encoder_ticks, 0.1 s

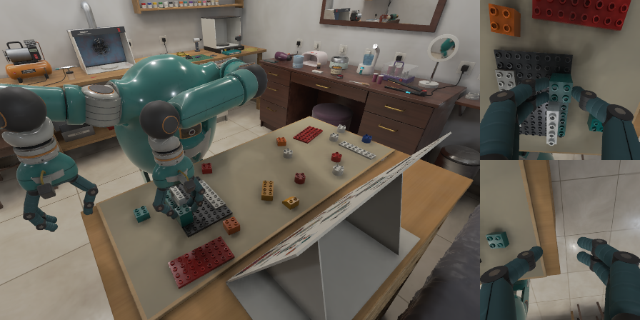R joints 107 116 -67 125 -71 93 -50, 369 -397 954, -1 -5 -100, -5 -100 5, 48, tips 0 -33 145, 12 32 146, -12 32 146. L joints 133 9 -80 61 -77 91 -12, 459 -184 908, 1 3 -100, -3 -100 -3, 29, tips 0 24 145, 12 -22 146, -12 -22 146. Torso joints 373. Base. Camera 886 -332 1334, -66 50 -56, 62 79 -2
3266,3362,1285,3471,1246,3108,1477,48,0,-33,145,12,32,146,-12,32,146,3561,2150,1133,2738,1173,3079,1912,29,0,24,145,12,-22,146,-12,-22,146,373,0,0,2048

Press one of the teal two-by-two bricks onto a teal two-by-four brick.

3268,3351,1292,3481,1248,3110,1500,48,0,-33,145,12,33,146,-12,32,146,3578,2158,1145,2736,1184,3096,1909,37,0,30,145,12,-28,146,-12,-28,146,373,0,0,2048
